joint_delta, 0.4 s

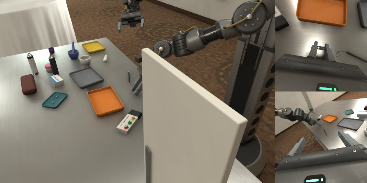R joints 11 62 -49 81 -13 43 -137, 454 -365 171, 47 84 -28, 85 -52 -12, 110. L joints 30 -9 -58 44 9 -43 -136, 598 -36 19, 59 -10 -80, -17 -99 0, 24. Torso joints 943. Camera 925 653 531, -36 -74 -56, -89 46 -3

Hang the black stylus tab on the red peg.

L499596411752603369430476
